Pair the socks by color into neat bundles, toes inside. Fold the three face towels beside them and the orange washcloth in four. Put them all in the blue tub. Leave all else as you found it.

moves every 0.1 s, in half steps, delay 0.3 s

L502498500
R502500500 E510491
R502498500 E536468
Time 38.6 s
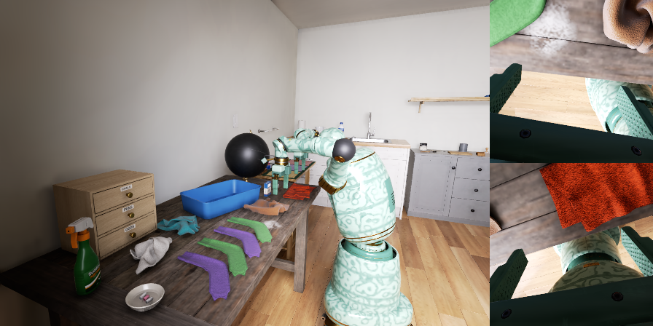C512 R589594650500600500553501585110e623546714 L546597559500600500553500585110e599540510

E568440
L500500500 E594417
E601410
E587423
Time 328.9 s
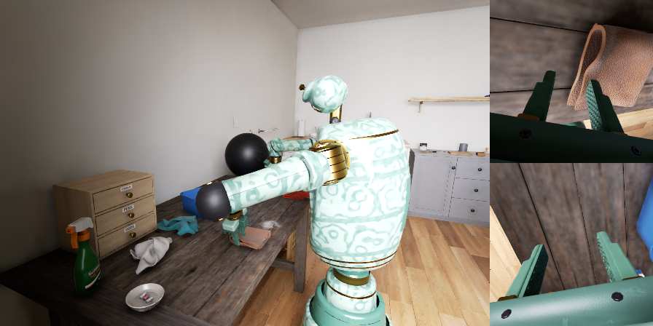C512 R546603607500600500410500544058e617549615 L496623489514594531546465582038e484552402

L477470471487524510500
L477474475487526510500
L474476479487528510504
L473478480488528508500
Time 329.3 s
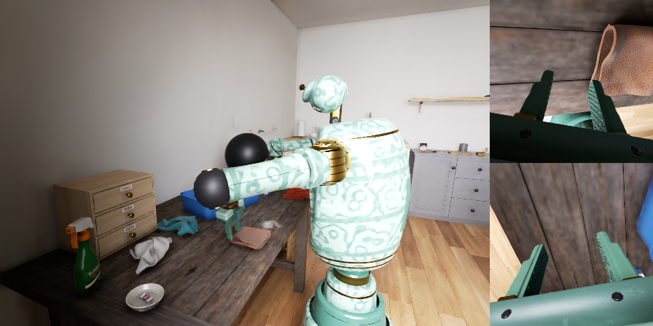C512 R546603607500600500410500544058e617549615 L491615481510597520559478578042e484545400

L472480482488528508500e495476509
L471482485489528510500
L469484490489526510505
L469488490489526510500
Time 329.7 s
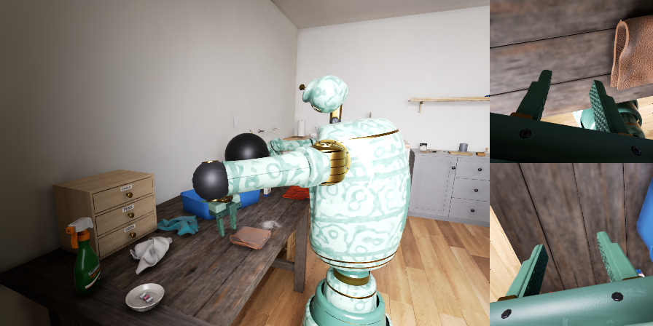C512 R546603606500600500410500544058e617549615 L485610477507599509575489565046e483540402

L471492494491526509500
L483496497494516505500
hold
hold
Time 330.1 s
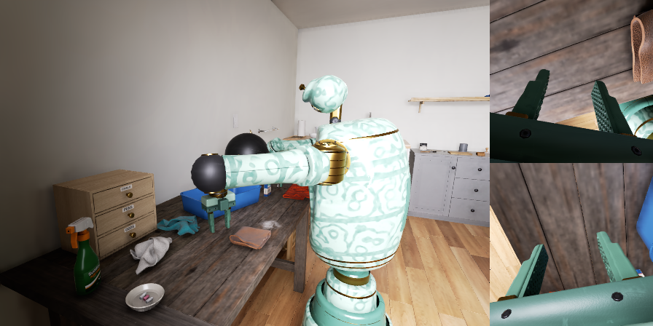C512 R546603607500600500410500544058e617549615 L478607475501600501587499548051e482538404

R492504469500514500500
R481508436502530499500
R475510425502534499500
R475510425500534500500
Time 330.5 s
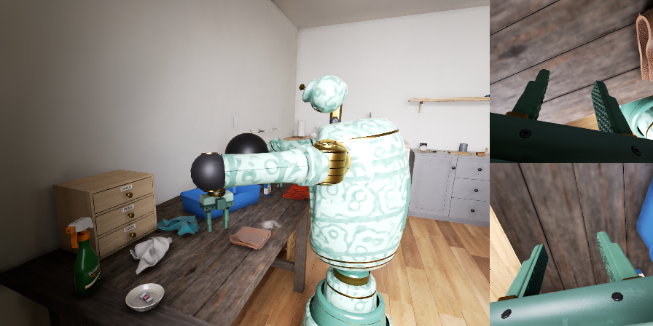C512 R545603604500600500412500548058e616549615 L478607475500600500589500546051e482537405

R476510427500536500500
R477510429500536500497
R478510431501534502500
R478510431501534502500
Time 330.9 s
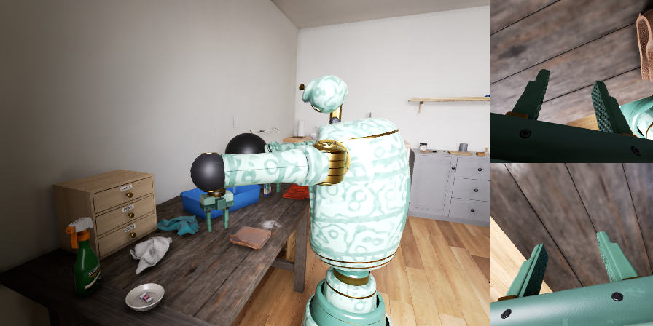C512 R539606588500600500428500570058e606553615 L478607475500600500588500547051e482537405

R478510431500536500500
R477510433500536500500
R478508435500534500500
R481508436498534501500
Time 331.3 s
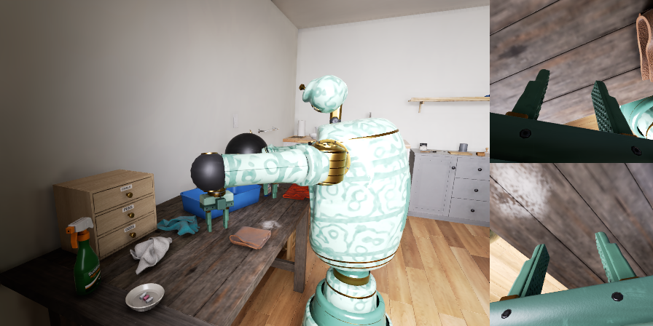C512 R534608572500600500449500586055e594556613 L478607475500600500588500547051e482537405

R481510436496534502500
R479510437496534502500
R480508439494534501500e457516474
R481508438494534501500
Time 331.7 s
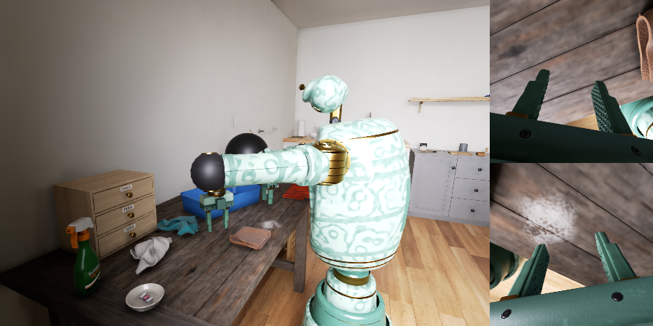C512 R529611558500600499473501596055e581558609 L478607475500600500588500547051e482537405

R482510440494534501500
R481508441495532503500
R481508442493532503500
R481508442492534502500
